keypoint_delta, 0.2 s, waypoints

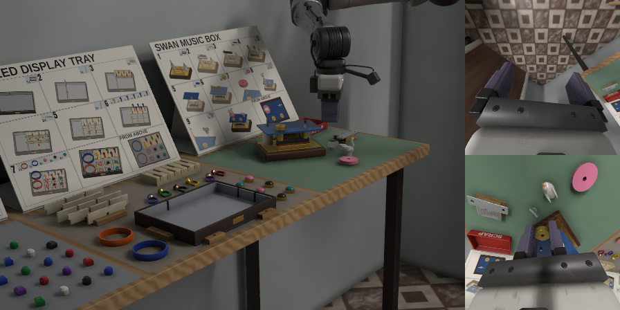R 220 387 1573, 0 100 0, -21 0 -98, 24. L 698 247 1419, 0 100 0, -99 0 14, 94. Base. Camera 479, -1 29 96, 100 3 0

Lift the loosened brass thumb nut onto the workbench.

R527516511501500473497501526 L500500500 B500500500
